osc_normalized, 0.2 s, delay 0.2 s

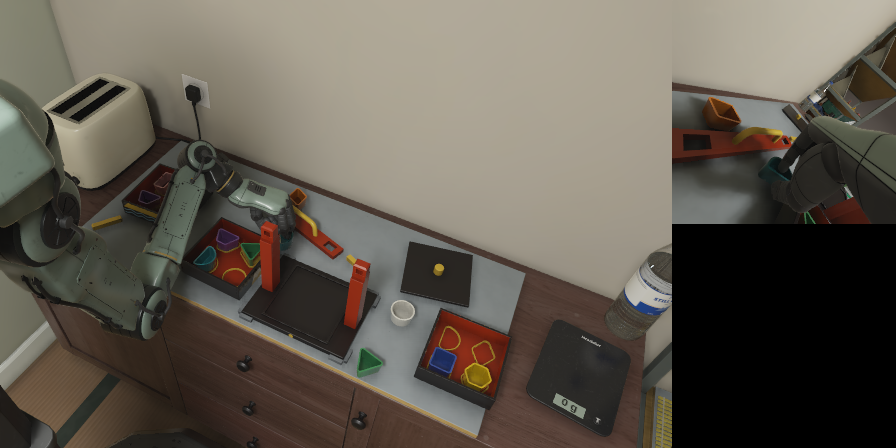R 575 -73 848, -6 -29 -96, 35 -90 25, 6, tips 19 39 148, 21 74 150, 8 52 89, -13 48 79. Base. Camera -177 -501 1798, 64 25 -72, 42 -90 7

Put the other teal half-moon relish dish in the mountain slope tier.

[0.029, -0.033, 0.064, 0.124, -0.045, 0.090, 0.85, 0.000, 0.000, 0.000, 0.000, 0.000, 0.000, 0.000, 0.000, 0.000, 0.000, 0.000, 0.000, 0.000, 0.000, 0.000]
